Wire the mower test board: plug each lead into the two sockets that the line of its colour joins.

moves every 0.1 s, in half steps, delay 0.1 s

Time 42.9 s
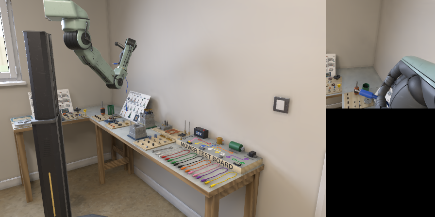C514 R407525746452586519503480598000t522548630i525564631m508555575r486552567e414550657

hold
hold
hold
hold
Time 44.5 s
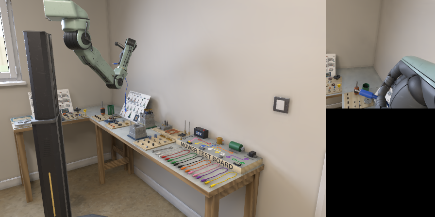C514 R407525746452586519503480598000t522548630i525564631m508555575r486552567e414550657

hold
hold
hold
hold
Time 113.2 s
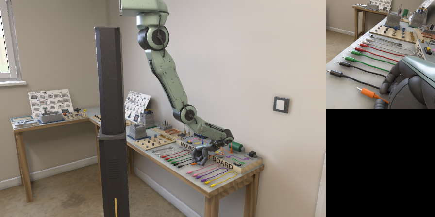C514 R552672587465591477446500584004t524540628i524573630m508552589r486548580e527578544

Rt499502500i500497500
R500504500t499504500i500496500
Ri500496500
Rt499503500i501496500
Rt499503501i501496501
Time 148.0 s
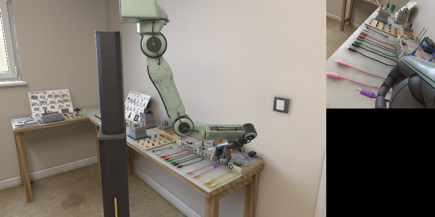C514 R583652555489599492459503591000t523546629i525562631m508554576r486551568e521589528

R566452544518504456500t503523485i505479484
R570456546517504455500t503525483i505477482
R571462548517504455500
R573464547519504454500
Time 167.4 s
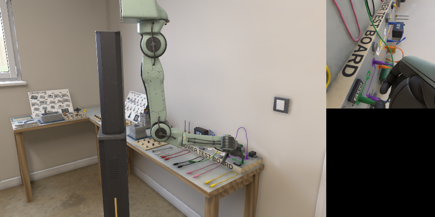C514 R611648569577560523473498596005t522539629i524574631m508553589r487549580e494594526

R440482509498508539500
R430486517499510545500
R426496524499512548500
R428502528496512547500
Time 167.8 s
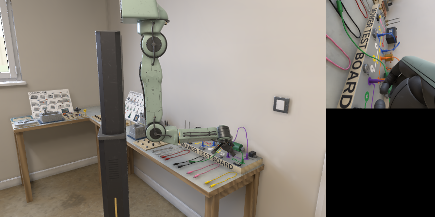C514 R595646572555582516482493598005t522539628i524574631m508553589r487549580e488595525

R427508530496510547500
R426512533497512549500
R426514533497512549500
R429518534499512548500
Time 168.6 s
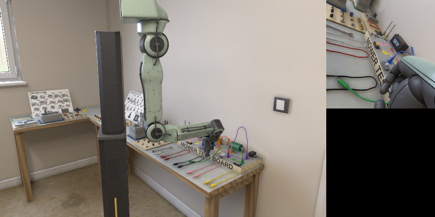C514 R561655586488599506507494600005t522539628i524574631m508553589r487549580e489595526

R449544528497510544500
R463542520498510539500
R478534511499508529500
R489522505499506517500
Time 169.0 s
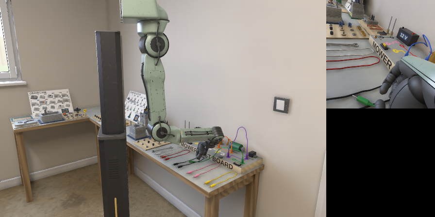C514 R551664590461592506514500599005t522539628i524574631m508553589r487549580e495594528

hold
hold
hold
hold
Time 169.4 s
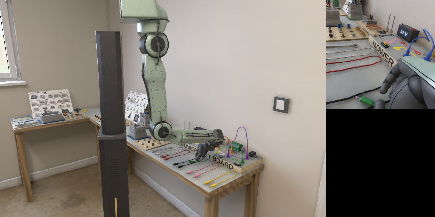C514 R550665591458591506516500599005t522539628i524574631m508553589r487549580e495594528

R502514499
R503524498
R503526498
R502524499
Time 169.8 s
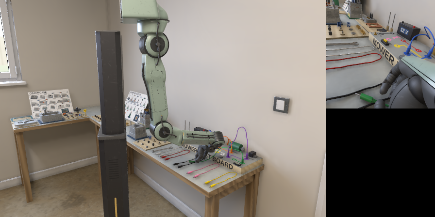C514 R551670590458591506516500599005t522539628i524574631m508553589r487549580e497594528

R500522500
R500518500
hold
hold
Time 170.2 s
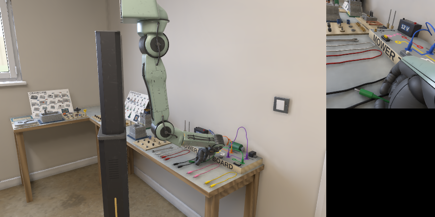C514 R551672590459591507516500599004t523540628i524574630m508553589r487549580e498594529

Rt499500501
Rt499501501i500498500
Rt499504500i500495500
hold
Ri501495500
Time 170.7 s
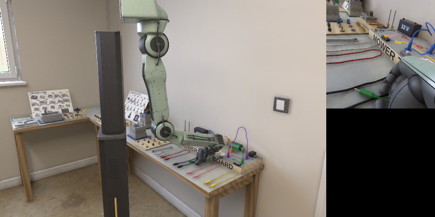C514 R551672590459591506516500599001t523542628i524571630m508553589r487549580e498594529

Rt499502501i500495501
Rt499502501
Rt499503501i500495500
Rt499504500i501495499
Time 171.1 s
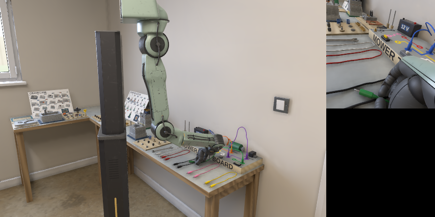C514 R551672590459591507516500599000t523544628i525565631m508553589r487549580e498594529

R497504499t499504500i501495499
R498492501t499504500i501495499
R498476501t499501499i500498498
R498466501t500505497i501494496m500500497r500500497
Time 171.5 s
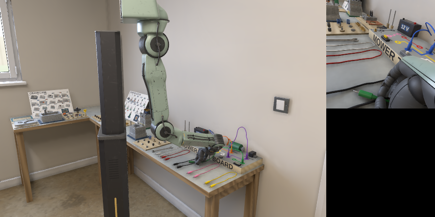C514 R551670590459591506516500599000t523545630i525563632m508553589r487549580e497594528

R499468498m500499496r500500496
R500482500
Rm500500496r500500497
Rm500500496r500500497
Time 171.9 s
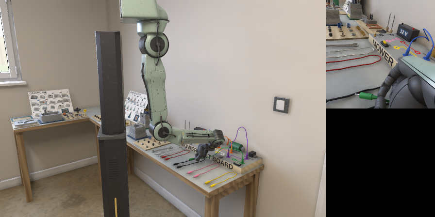C514 R551665590459591506516500599000t523545629i525563631m508552586r487549576e496594528

Rm500500496r500500497
Rm500500496r500501497
R501496497502500499500t500506497m500500496r500501497
R502478499504494491500t501509495i502490494m500501497
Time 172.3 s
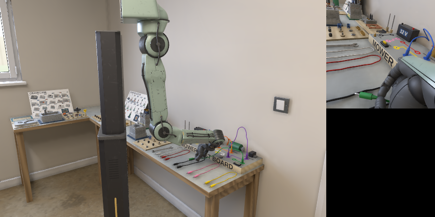C514 R551665590459591506516500599000t523545629i525563631m508552580r487549572e496594528

R504458500505490481500t501512494i503488493m500501498r500501498
R513438499508484471500m500501498r500501498
R521424496513478464500r500501498
R534422494513476459500t501515492i503486491r500501498
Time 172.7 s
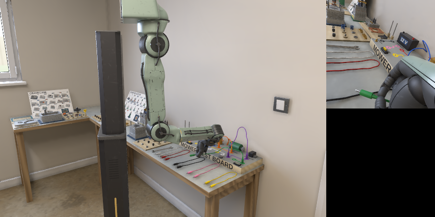C514 R554654590475596508505493600000t523546629i525562631m508553577r486551569e491595526

R544426492512478458500t502517490i504484489
R556430492512478458500t502520488i504482487m500501499
R562436490513476459500t503522487i505480485
R570444488513476459500t503524485i505478483
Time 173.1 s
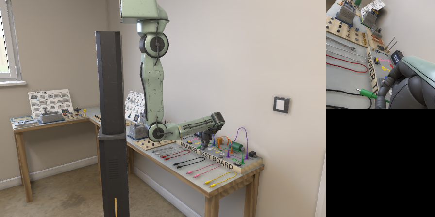C514 R566638589505599516484485598000t523546629i525562631m508554576r486551568e492595526

R574450488512478458500t503525484i505477482
R576456486512478458500
R578464485512478458500
R582472485512478458500
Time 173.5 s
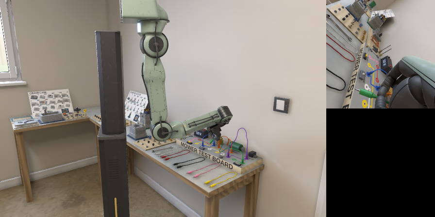C514 R583627586532590529462484591000t523547629i525562631m508555576r486551568e500594527

R582482485512478458500t503521487i505479485m500500499r500501499
R578498485512478458500t502517490i504482488m500500498r500501498
R572514487512478458500t501513493i503486491
R555534490511480460500t501512494i503488492
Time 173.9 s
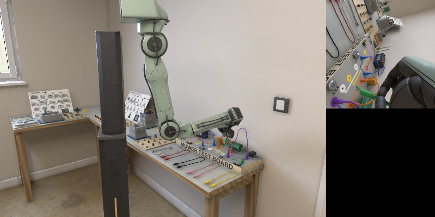C514 R602624584552573544443492582000t523546629i525562631m509555574r486552566e509592527

R535552493510484466500t501513493i503486491m500500501r500500501
R517568497504490479500t502516491i504484489
R504572500t502518489i504482487
R500562500499500498500t503521487i505480485
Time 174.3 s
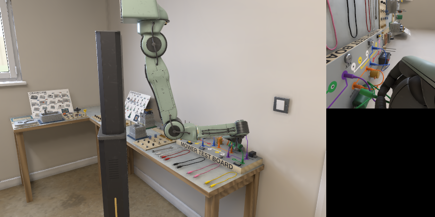C514 R609636583560559554433500575000t523546629i525562632m509554575r486552567e512592527

R499548498t503523486i505478483
R499526498t504525484i506476481
Rt503523485i505477482
Rt502520488i504480486m500500499r500500499
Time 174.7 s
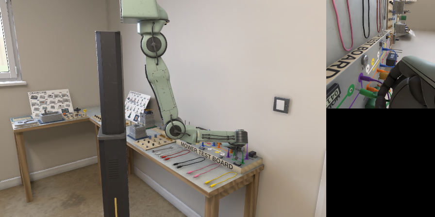C514 R609644583560559554433500575000t523547629i525562631m509555575r486552567e513592527

Rt502516491i504484489m500501498r500501498
Rt501512493i503487491m500500499r500500499
hold
Rm500499501r500500501
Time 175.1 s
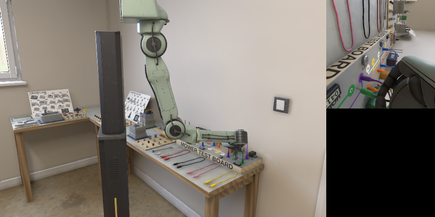C514 R609644583560559554434500575000t523546629i525562632m509555574r486552566e513592527

Rm500500501
Rm500500501
R504502502m500500501r500499501
R508502502
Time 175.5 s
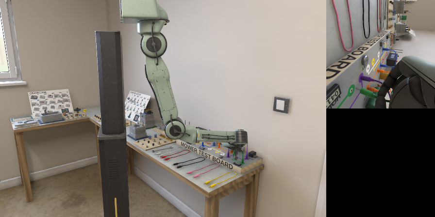C514 R609645583560559554434500575000t523546629i525562632m509554575r486552567e513592527

R510502501
R507504500
R504506502
R501506502
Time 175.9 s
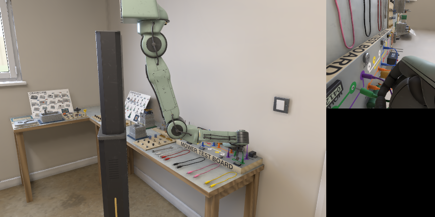C514 R611645583560559554434500575000t523546629i525562632m509554575r486552567e515591527

R500506500
R500508500
R500506500
R500506500
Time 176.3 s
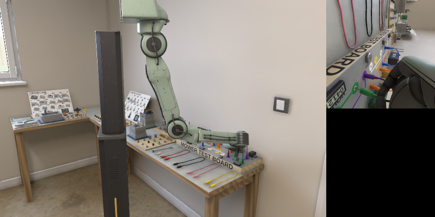C514 R611647583560559554433500575000t523546629i525562632m509554575r486552567e516591527

R497504499
R492502498
R487502498
R490502499
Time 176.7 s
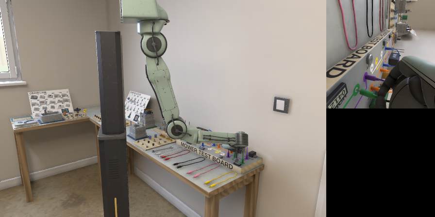C514 R610648583560559554434500575000t523546629i525562632m509554575r486552567e514591527

R494504501
hold
R500502500
hold
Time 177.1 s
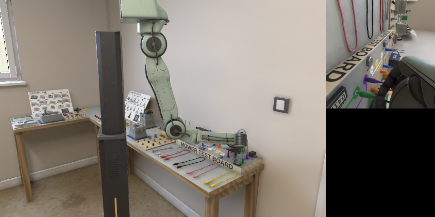C514 R609648583560559554434500575000t523546629i525562632m509554575r486552567e513592527

Rt501514493i503486491
Rt501512493i503487491
hold
R500500500
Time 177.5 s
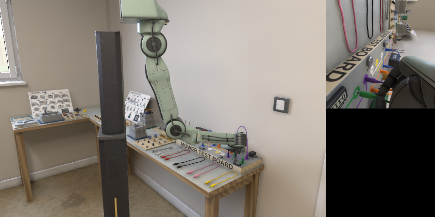C514 R609648583560559554434500575000t523546629i525562632m509554575r486552567e514592527

hold
hold
hold
R500502500
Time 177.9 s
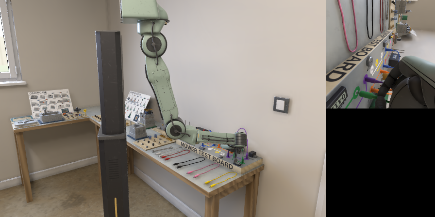C514 R609648583560559554434500575000t523546629i525562632m509554575r486552567e513592527

R502512499
R502524496
R504530495t501515492i503485490
R502530496t502517490i504483488
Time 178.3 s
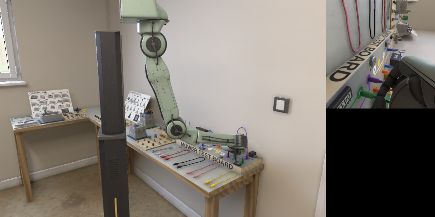C514 R610651583561558554433500575000t523547628i525563631m509554575r486552567e515591527

R501528497t502519489i504480486
Rt503521487i505478484
R499518498t504523485i506476482
R497508499t504524485i506475481
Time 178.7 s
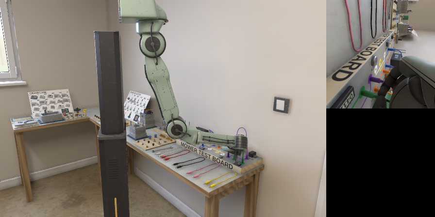C514 R610651583561559554434500575000t523547628i525563631m509554575r486552567e515591527

R497502502
R497496502
R497494499
Rt503523486i505477483
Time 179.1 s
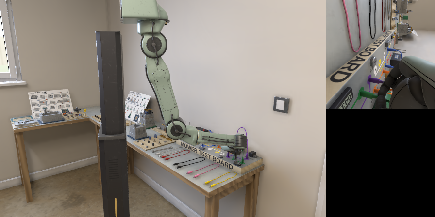C514 R609650583560559553434500575000t523547628i525563631m509554575r486552567e514592527

Rt503519489i505480486m500500499r500501499
Rt502516491i504482488
Rt502519489i504480486
Rt503521487i505478484m500500501
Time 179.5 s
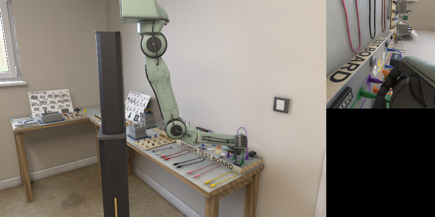C514 R609650583560559554434500575000t523547629i525563632m509554575r486553566e514591527

Rt503522486i505478483r500499501
Rt502515490i503485488m500499504r500498503
R496498498t500503496i500499495m499499507r500496508
R495498496t500493500i499509499m499499512r500498507
R494498494t500492500i499510499m500499510r500498508
R486496488t500492502i499509501r500500506
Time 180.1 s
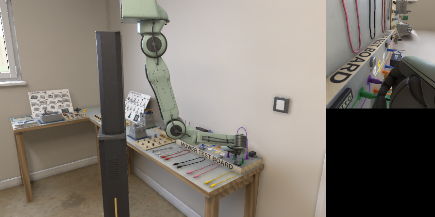C514 R608650582560559554434500575000t523542628i524570630m508552587r487549575e513592527

R478490483t499497501i499504501m500500503
R482468485494500509500r500500502
R483444492487500517500i500499500
R466434497481502526500
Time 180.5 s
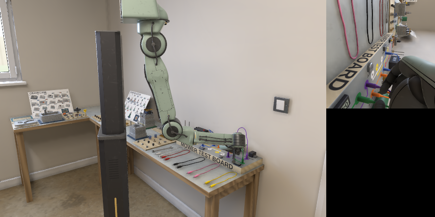C514 R605645579558563552434500575005t522539629i524574631m508552590r487548579e509593526

R443434499475502532500
R416454509473500533500
R393482521472500536500
R382504530472502536500
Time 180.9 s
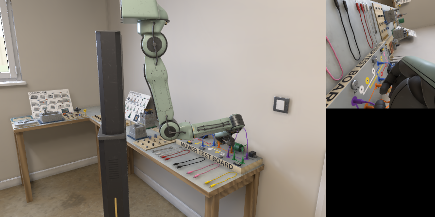C514 R589634579542583537435499576004t522539629i524573631m508552590r487548580e502594527

R382518537474502534500
R385528542476500533500
R389532544475500532500
R389534549475500532500
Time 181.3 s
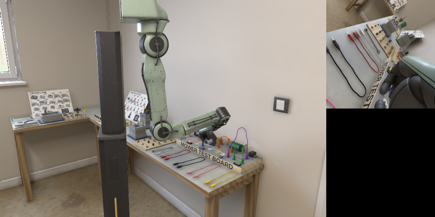C514 R562639587520596518437499577004t522539629i524573631m508552590r487548580e494595527

R389538551478500532500
R391538552478502532500
R392540554476502533500
R395544555476500533500
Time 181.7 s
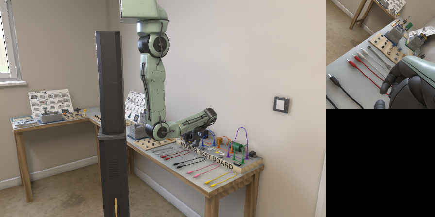C514 R537647597497600498438499578004t522539629i524573631m508552590r487548580e492595528

R396546556478500532500
R402552555478502532500
R411556550477504531500
R432550539482502525500
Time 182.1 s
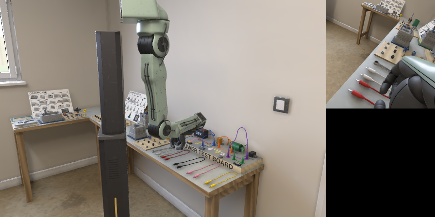C514 R514658608473594479439500579004t522539629i524573631m508552590r487548580e497594536

R457542526488502519500
R476526515
R491510505499502503500
hold
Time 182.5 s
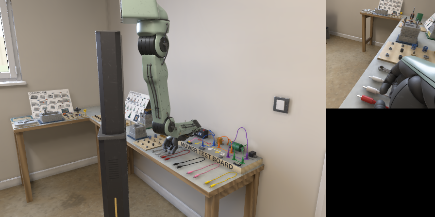C514 R505665612463588471439501579004t522539629i524573631m508552590r487548580e500593541

hold
R501518502501502502500
R500534504
R501534502500502500500
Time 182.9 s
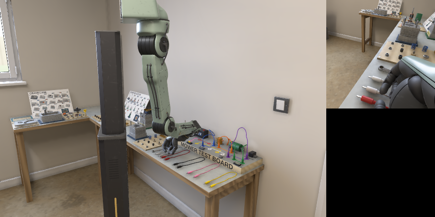C514 R505668613462588472440500580004t522539629i524573631m508552590r487548580e501593542

R500528500
hold
R499506498
hold
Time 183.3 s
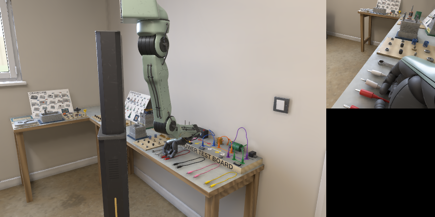C514 R505672613462588472441500581004t522540628i524573630m508552590r487548579e501592543

hold
R500504500t500502500i500497500
Rt500504500i501495500
hold
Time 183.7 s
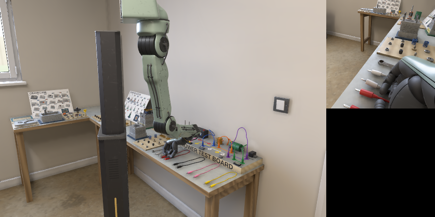C514 R505672613462588472441500581001t523541628i524571630m508552590r486548579e501592543

Rt499503500i500495500
Rt499503500i500495500
Ri500495500
Rt499503500i500495500
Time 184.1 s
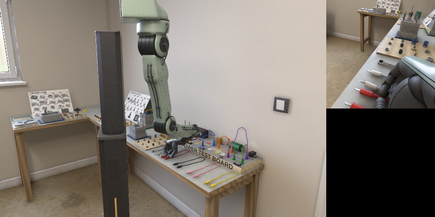C514 R505672613462588472441500581000t523544628i525566631m508552590r486548579e501592543

R499502498t500504501i501495500
R499490498i501495499
R499476498t499505500i500499500
R497468499t499501499i500498499
